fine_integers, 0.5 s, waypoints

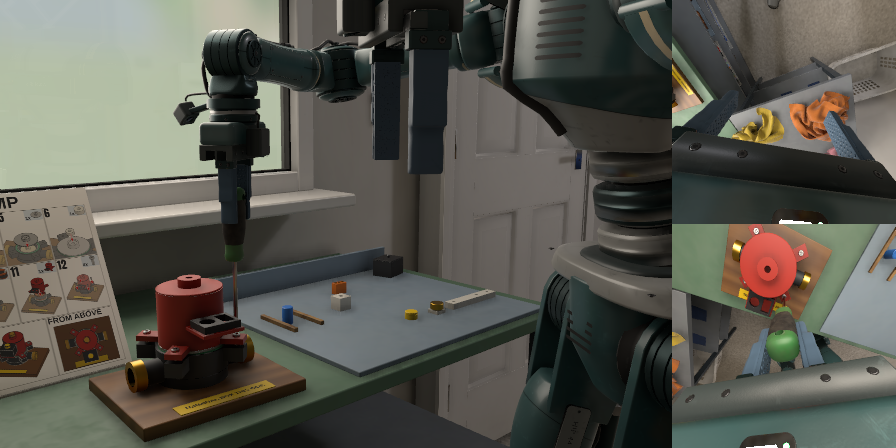R 473 -158 255, 1 0 -100, -40 -92 0, 31. L 345 282 365, 0 0 -100, 0 100 0, 110. Base. Camera 451 739 393, -12 -98 -17, -99 13 0
47314,-15794,25484,-30719,6461,-83,3089,34527,28243,36490,-11,31415,-4,11000,0,0,0

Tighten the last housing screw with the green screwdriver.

47259,-16173,24825,-30878,-5575,-50,2191,34522,28231,36483,-7,31415,-4,11000,-26,8,0
